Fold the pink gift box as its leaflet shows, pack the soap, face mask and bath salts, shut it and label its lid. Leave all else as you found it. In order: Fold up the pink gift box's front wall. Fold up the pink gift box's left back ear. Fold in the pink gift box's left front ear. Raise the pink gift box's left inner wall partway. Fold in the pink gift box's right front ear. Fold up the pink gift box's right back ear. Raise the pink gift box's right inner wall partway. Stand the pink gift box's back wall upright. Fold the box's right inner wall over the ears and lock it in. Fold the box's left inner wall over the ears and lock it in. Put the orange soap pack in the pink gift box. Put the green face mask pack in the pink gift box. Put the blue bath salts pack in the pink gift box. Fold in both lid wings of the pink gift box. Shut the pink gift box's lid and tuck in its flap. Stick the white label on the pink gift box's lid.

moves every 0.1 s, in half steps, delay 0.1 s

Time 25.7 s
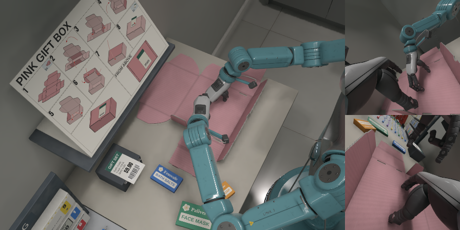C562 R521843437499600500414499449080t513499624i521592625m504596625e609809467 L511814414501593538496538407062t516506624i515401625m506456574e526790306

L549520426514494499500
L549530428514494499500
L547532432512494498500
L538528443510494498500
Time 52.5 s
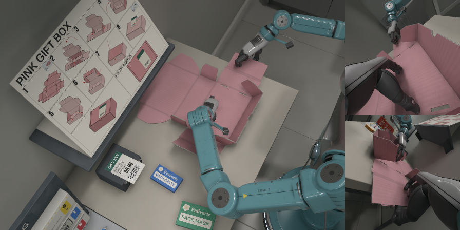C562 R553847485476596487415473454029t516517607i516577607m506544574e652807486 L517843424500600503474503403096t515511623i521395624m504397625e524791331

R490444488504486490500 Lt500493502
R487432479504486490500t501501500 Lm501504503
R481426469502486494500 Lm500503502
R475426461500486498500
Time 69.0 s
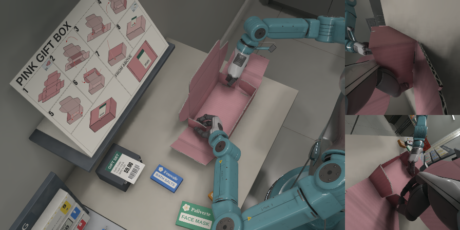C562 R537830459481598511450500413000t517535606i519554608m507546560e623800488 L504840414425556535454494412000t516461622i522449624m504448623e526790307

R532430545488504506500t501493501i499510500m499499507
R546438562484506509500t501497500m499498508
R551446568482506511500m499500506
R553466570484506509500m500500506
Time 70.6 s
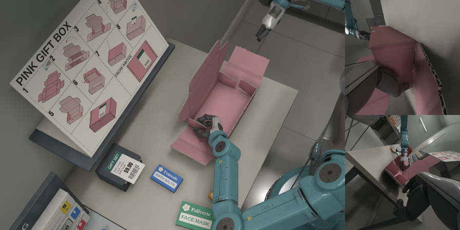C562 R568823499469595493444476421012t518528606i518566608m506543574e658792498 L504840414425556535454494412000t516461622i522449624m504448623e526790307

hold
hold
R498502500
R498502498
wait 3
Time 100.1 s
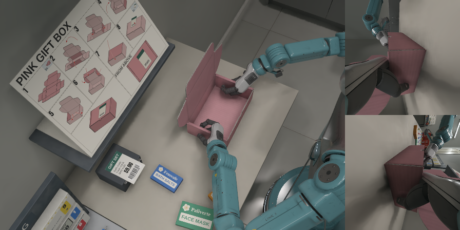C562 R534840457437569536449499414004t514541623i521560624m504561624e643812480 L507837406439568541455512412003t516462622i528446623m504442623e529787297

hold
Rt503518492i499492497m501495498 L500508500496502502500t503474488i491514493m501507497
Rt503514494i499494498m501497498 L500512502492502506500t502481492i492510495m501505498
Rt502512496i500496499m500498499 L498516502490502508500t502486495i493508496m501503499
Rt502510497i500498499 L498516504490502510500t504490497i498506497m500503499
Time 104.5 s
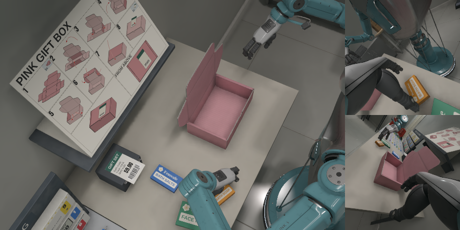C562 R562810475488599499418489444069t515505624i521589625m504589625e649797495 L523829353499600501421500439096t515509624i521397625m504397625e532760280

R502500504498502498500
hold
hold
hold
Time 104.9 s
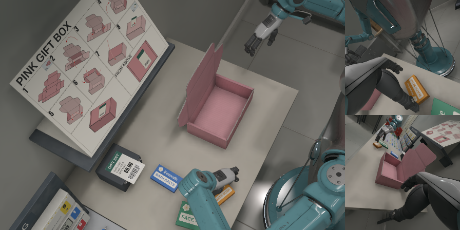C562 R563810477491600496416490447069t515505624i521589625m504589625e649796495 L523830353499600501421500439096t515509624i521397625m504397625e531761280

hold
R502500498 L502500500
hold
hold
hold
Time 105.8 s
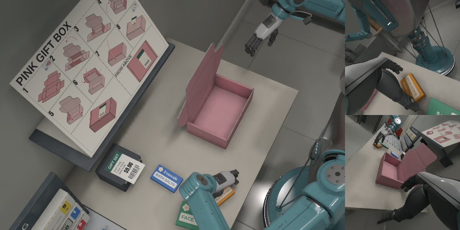C562 R563810477491600496416490447069t515505624i521589625m504589625e649796495 L524837352500600500422500438093t515507624i521398626m504398625e531762281

L500532500t500498500i500501500m500501500
L500526500t500494501i500503501m500502500
L500516500t500499500i500502500m500502500
L500506500t500496501m500501500
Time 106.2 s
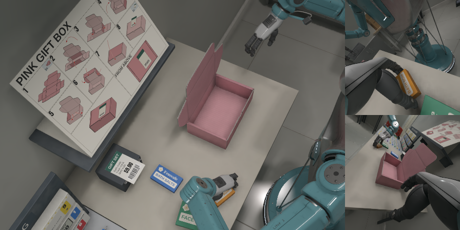C562 R563810477491600496416490447069t515505624i521589625m504589625e649796495 L524843352500600500422500438085t515502625i521402626m504402625e530765282

Lt500493501i500503500m500502500
Lt500498500i500500499m500503500
Lt500501499i500506499m500509500
Lt500504499i500510499m500513500
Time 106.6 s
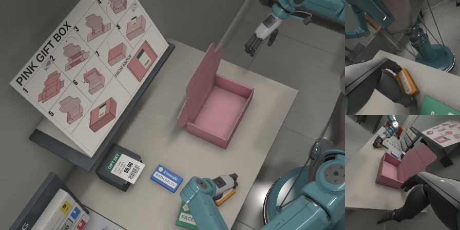C562 R563810477491600496416490447069t515505624i521589625m504589625e649796495 L524844352499600501422500438080t515499625i521405625m504403625e530765282

Lt500498500i500502500m500502500
Lt500491501i500503501m500501501
Lt501484501i500503501
Li500506501m500501501
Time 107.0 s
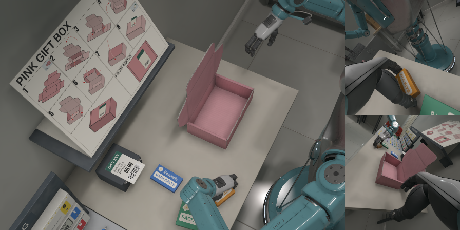C562 R563810477491600496416490447069t515505624i521589625m504589625e649796495 L524844352499600501422500438075t515499625i521409625m504409625e530765282

Li500507500m500503500
Lt500489500m500504500
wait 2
L500476500e500484496
L500448500498498500500
L500434506500486500500
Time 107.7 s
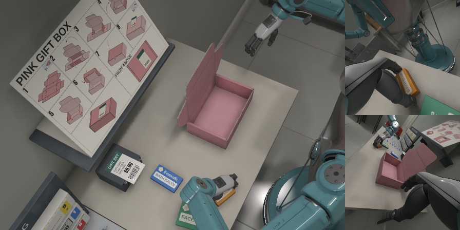C562 R563810477491600496416490447069t515505624i521589625m504589625e649796495 L524842352500600501422500438074t515497625i521409625m504408625e530764282

L502438510500472500500
L499446524500458500500
L497456536500448500500
L496462550502444500500
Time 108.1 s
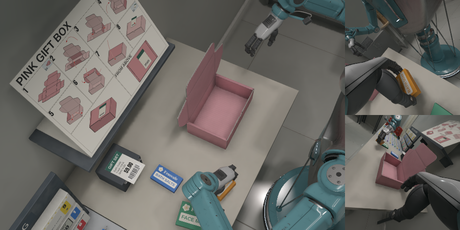C562 R563810477491600496416490447069t515505624i521589625m504589625e649796495 L524829355499600500435500424074t515497625i521409625m504408625e533760277

L496466558502444500500
L496470564500446498500
L495474568500446498500
L495478570502446500500e473494533
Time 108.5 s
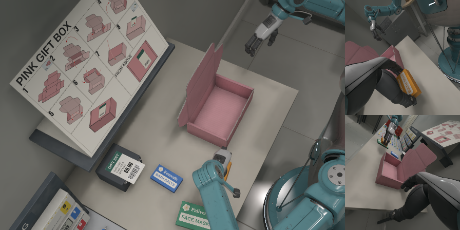C562 R563810477491600496416490447069t515505624i521589625m504589625e649796495 L522822367499600500470500405074t515497625i521409625m504408625e533758278

L497480570502446500500
L497484572500446498500
L497486574500444498500
L497490572502444500500
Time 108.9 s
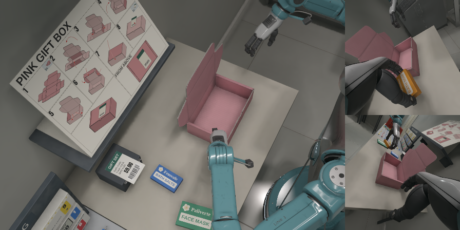C562 R563809477491600496416490447069t515505624i521589625m504589625e649796496 L521818382499600499509499400074t515497625i521409625m504408625e526758287

L497494570502444500500
L499498570502444500500
L499500568502444500500
L502502564502446500500
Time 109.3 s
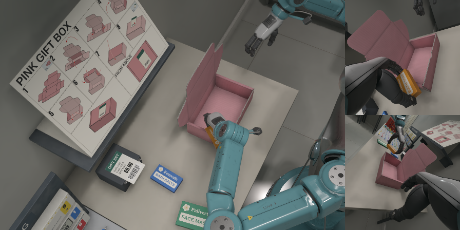C562 R563810477491600496416490447069t515505624i521589625m504589625e649796496 L521816397500600500548500412074t515497625i521409625m504408625e518762304

L502504558502448500500e486516600
L504508550500452500500
L504508544500458500500
L503508534500466500500
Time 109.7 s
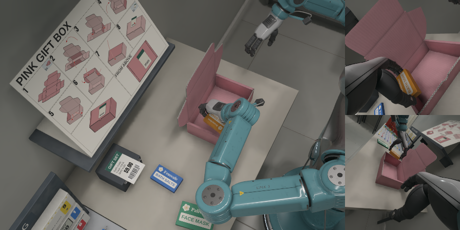C562 R563810477491600496416490447069t515505624i521589625m504589625e649796496 L521817410500600500577500437074t515497625i521409625m504408625e514766325

L501506526500476502500
L501504514500486502500
hold
hold
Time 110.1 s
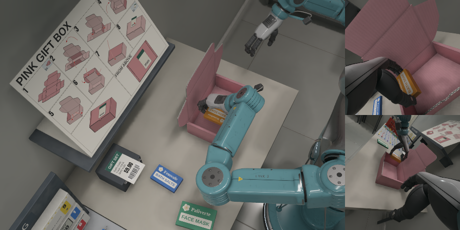C562 R563810477491600496416490447069t515505624i521589625m504589625e649796496 L521819415499600500588501453074t515497625i521409625m504408625e515769336

hold
L498532500
L496566502
L496580502e510536496
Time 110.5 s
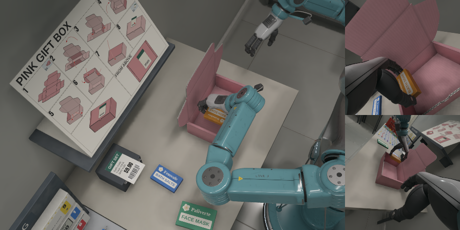C562 R563810477491600496416490447069t515505624i521589625m504589625e649796496 L521821415499600500588501453074t515497625i521409625m504408625e515770336

L498572502e510530498
L498554500502500500500e508524498
L500538500
L500526500
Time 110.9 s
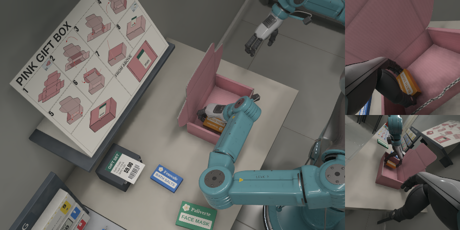C562 R563810477491600496416490447069t515505624i521589625m504589625e649796495 L521836416499600500588501453074t515497625i521409625m504408625e518777335

L500520500
L500518500
L500518500t500492501i499506501m500503500
L500512500t500497500i500502500m500501500
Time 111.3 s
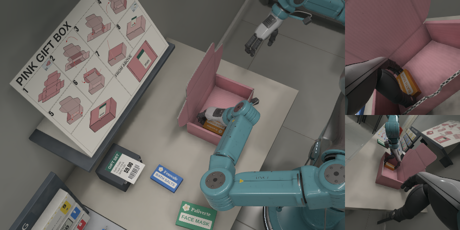C562 R563810477491600496416490447069t515505624i521589625m504589625e649796495 L520841416499600501588501453074t515497625i521409625m504408625e519780335

Lt500501500i500499500m500499500
Lt500501500i500498500m500498500
Lt500502500i500498500m500498500
Lt500502500i500498500m500497500
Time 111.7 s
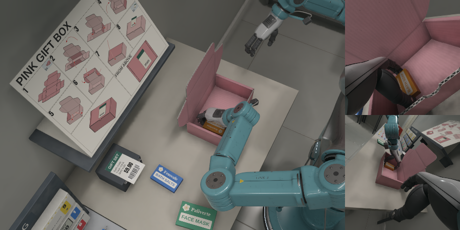C562 R563810477491600496416490447069t515505624i521589625m504589625e649796495 L520842416499600501588501453077t515499624i521408625m504407625e519780335

Lt500503500i500497500m500497500
Lt500502500i500497500
L500500500
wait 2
L502454498
L504408496t500501500m500499500e482452495
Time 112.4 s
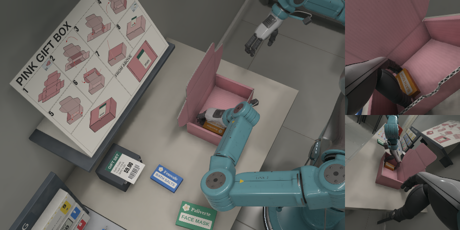C562 R563810477491600496416490447069t515505624i521589625m504589625e649796495 L520843416499600501588501453083t515502624i521404625m504404625e519780335

L506392488500508500500e479438485
L505404474498518500500t500502500i500498500m500497500
L496432444498536500500t500502500m500498500
L485462415498552498500t500502500i500497500m500498500
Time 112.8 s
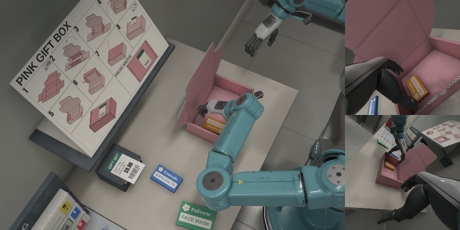C562 R563810477491600496416490447069t515505624i521589625m504589625e649796496 L522823413499600501585501447085t515504624i521403625m504403625e515770331

R500500498 L474488395500558498500t500503500i500497500m500498500
L466502391500556500500m500497500e540466339
L462514390500552500500t500503500i500497500m500497500e556470354
L458520390500550500500m500497500e563472378
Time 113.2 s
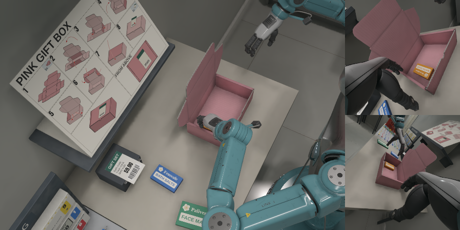C562 R563810477491600496416490447069t515505624i521589625m504589625e649796495 L517818392499600500558501419092t515507624i521399625m504400625e519762300

L460524392498548500500t500503499i500498499m500497500
L462524398500544500500t500501500i499500500m500499500
L466524403500542500500t500503499i500497499m500497500
L468524401498544502500
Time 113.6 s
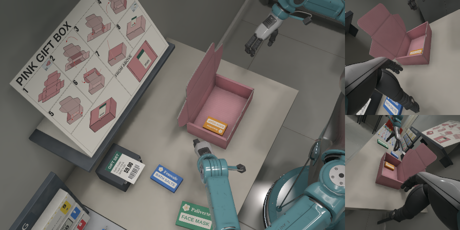C562 R563810477491600496416490447069t515505624i521589625m504589625e650796495 L509823370500600501527501404096t515510624i521397625m504397625e532757278

L472522399498546502500
L476522395498548500500
L482518397500546500500
L492512408500542500500
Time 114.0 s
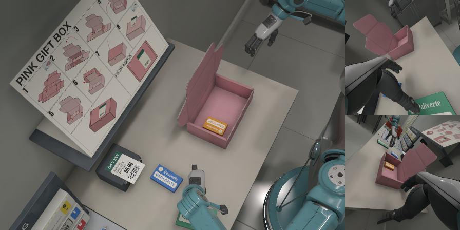C562 R563810477491600496416490447069t515505624i521589625m504589625e650796495 L503828348499600500495500400096t515511623i521395624m504395625e540757271

L497506434500532500500
L497504466500518500500
hold
hold
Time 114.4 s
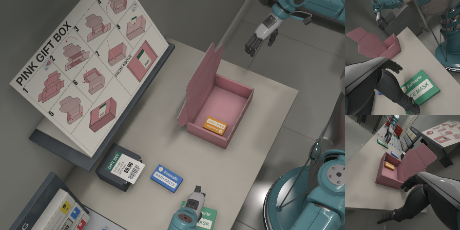C562 R563810477491600496416490447069t515505624i521589625m504589625e650796495 L502829333499600501472501404096t515512623i521394624m504395625e543756268

hold
hold
hold
hold
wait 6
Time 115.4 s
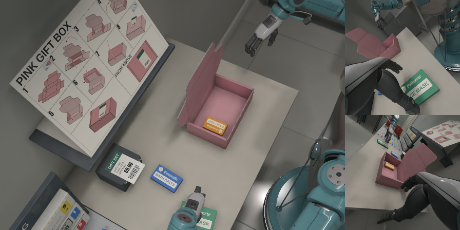C562 R563810477491600496416490447069t515505624i521589625m504589625e650796495 L502829333499600501472501404096t515512623i521394624m504395625e543756269

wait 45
L500530500498502500500t500499501i500502501m500501500
L498558500t500494501i500506501m500503500
L498558500i500506501m500505500
L498540500498500500500t501494501m500505500
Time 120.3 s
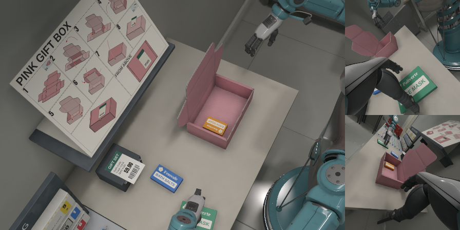C562 R563810477491600496416490447069t515505624i521589625m504589625e650796495 L502837333500600500471500404096t514510623i521399626m504396625e541758270

L500528500i500499499m500504500
L500522500
L500514500i500496498
Li500495498
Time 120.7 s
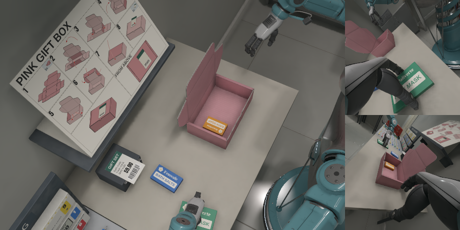C562 R563810477491600496416490447069t515505624i521589625m504589625e650796495 L501843333500600499471499404086t516504625i521405627m504401625e539760272

Lt499500500m500502500
Lt500494501i500499499m500505500
Lt500489502i500501500m500506500
Li500501500
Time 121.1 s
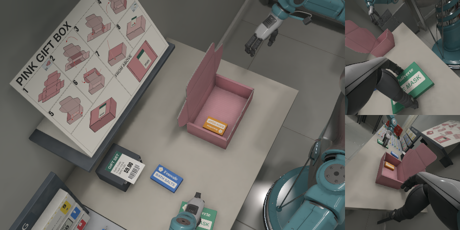C562 R563810477491600496416490447069t515505624i521589625m504589625e650796495 L501843333500600499471499404083t515503625i521405627m504404625e539760272

Li500501500
Li500502500m500502500
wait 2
L500472500
L502446504500498500500
L505434524500490500500
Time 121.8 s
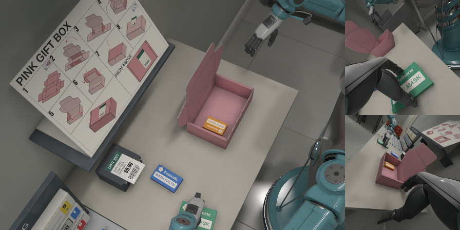C562 R563810477491600496416490447069t515505624i521589625m504589625e650796495 L501841333500600499471499404079t515501626i521406628m504407625e539760272

L508436550500480500500
L515444577500470500500
L522452595500464500500
L528458603502460500500e479496517
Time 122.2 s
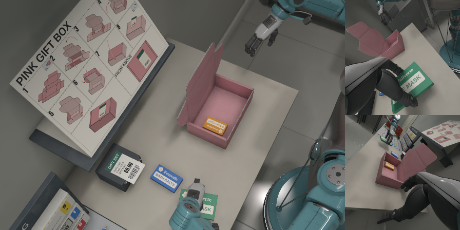C562 R563810477491600496416490447069t515505624i521589625m504589625e650796495 L503828343500600499484499401079t515501626i521406628m504407625e541757270

L530464603502460500500e469494529
L532470605502460498500
L536476605500460498500
L538482606500460500500
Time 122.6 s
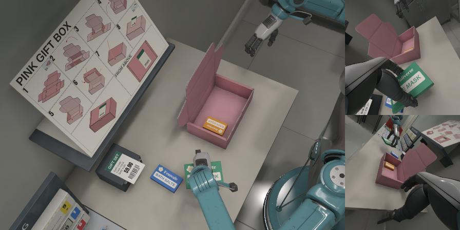C562 R563810477491600496416490447069t515505624i521589625m504589625e649796495 L509820365500600499513499401079t515501626i521406628m504407625e534756276

L536484607502460500500
L536488607502458500500
L536490607502458500500e445514618
L536494607502458500500e453514632
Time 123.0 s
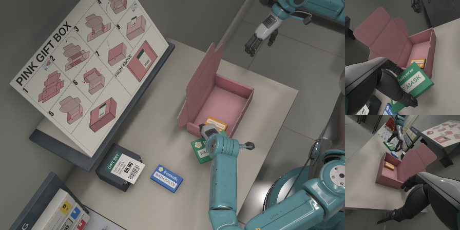C562 R563810477491600496416491447069t515505624i521589625m504589625e649796495 L517817388500600498541498409079t515501626i521406628m504407625e522759294

L534496605502458500500e467518643
L536502605502458500500e482522649
L536504605500458500500e498520650
L534508599500460500500e513520643
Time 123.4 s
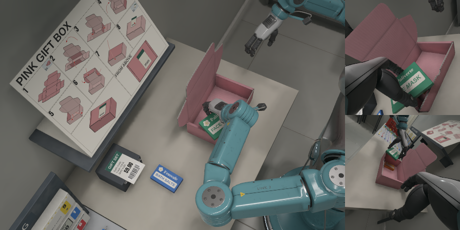C562 R563810477491600496416491447069t515505624i521589625m504589625e649796496 L524816411500600499566499425079t515501626i521406628m504407625e514762324

L531510591502464502500e525518629
L527512581502468502500e532516609
L521510567500474500500
L513506539500484500500
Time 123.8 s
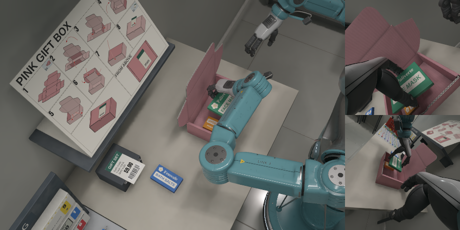C562 R563810477491600496416491447069t515505624i521589625m504589625e649796495 L530818431500600499584500446079t515501626i521406628m504407625e518766352

L505502514
hold
hold
hold
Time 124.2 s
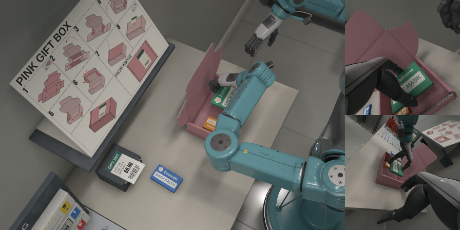C562 R563810477491600496416490447069t515505624i521589625m504589625e649796495 L532819436500600499588500453079t515501626i521406628m504407625e521767359

L498534500
L496566500
L496578500
L498572500e508532498
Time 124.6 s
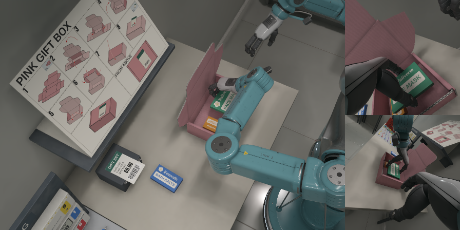C562 R563810477491600496416490447069t515505624i521589625m504589625e650796495 L531828436500600499588500452079t515501626i521406628m504407625e522771358

L500554500
L498536500
L500526500
L500522500
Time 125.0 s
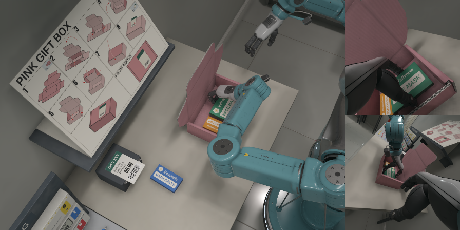C562 R563810477491600496416490447069t515505624i521589625m504589625e649796496 L531839436500600499588500452079t515501626i521406628m504407625e524777358

L500518500
L500518500
L500512500t500494500i500499499m499500500
Lt500495500
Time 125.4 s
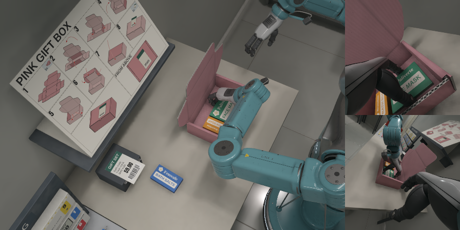C562 R563810477491600496416490447069t515505624i521589625m504589625e649796495 L531843436500600499588500452079t515501626i521406628m504407625e524779358

hold
Lt501497501i500497499m500499500
Lt501499501i500496499
Lt501500500i500495498m501498500
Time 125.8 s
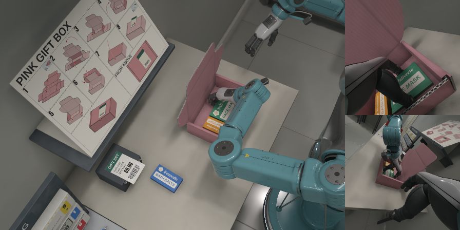C562 R563810477491600496416490447069t515505624i521589625m504589625e649796495 L531843436500600499588500452080t515502625i521406627m504407625e525779358

L500496500t500499500i500496499
L502456498t500495500i500499499m501500500
L504414496t500496501m500501500e482452497
L503398486500508500500t500504499i501496498m500496500e474440487
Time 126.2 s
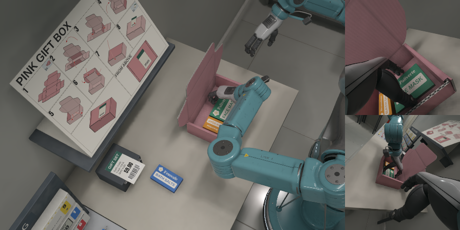C562 R563810477491600496416490447069t515505624i521589625m504589625e649796495 L532837436500600499588500452079t515500625i520406628m505405625e524778358

L499404472500518500500t500505499i501491498m500497500e469444463
L488428444498534498500i501493498e463452421
L479452415498550498500t500500499m500501500e461460378
L468472401500558500500i500500499m500501500e470468349
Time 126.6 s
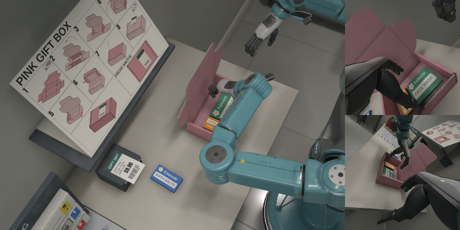C562 R563810477491600496416490447069t515505624i521589625m504589625e650796495 L530819427500600499578500437087t515504625i521401626m505403625e517766349

L458484400500560500500i500502499e486470339
L450494402498560498500t500499500i500500499
L444504404498558498500t500494501i500502500m500503500
L437512410500554498500t500499500i500502500m500501500
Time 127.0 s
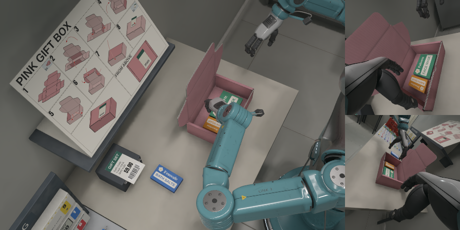C562 R563810477491600496416490447069t515505624i521589625m504589625e649796495 L521816405500600499543499410084t515502624i521402625m505404625e514760317

L435516415500552500500t500499500m500501500
L433518423500550500500i500502500m500501500
L429522429500548500500
L425526433498550500500i500501500
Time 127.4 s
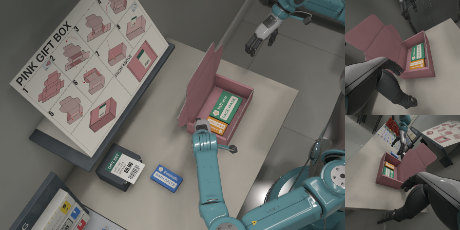C562 R563810477491600496416490447069t515505624i521589625m504589625e650796495 L508819388500600499507499400080t515500624i521405625m505405625e521757296

L420528435498554500500
L418528441500554500500
L414528447500554500500e482520547
L416526455500550500500e475516567
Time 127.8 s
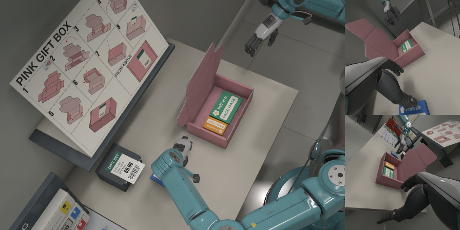C562 R563810477491600496416490447069t515505624i521589625m504589625e649796495 L490825374500600499470499405079t515500624i521406625m505406625e521761296

L425522467500544502500
L447516480500532502500
L474506491
L494502498498504502500
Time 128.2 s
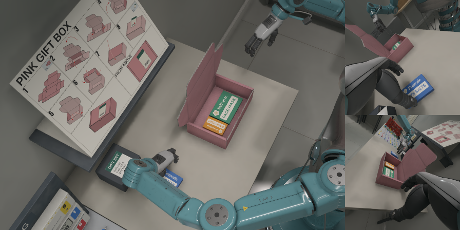C562 R563810477491600496416490447069t515505624i521589625m504589625e649796495 L477829368501600500445500416079t515500624i521406625m505406625e517765310

hold
L500500500
L498514500
L498542498
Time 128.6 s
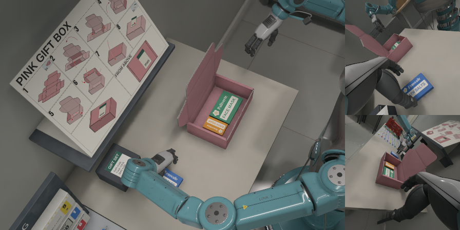C562 R563810477491600496416490447069t515505624i521589625m504589625e649796495 L477829367500600499444499417079t515500624i521406625m505406625e516765311

L500558498t500495500i500505500m500505500
L500552498500502500500
L500538500t500494500i500505500m500505500
L500528500t500497500i500501500m500501500
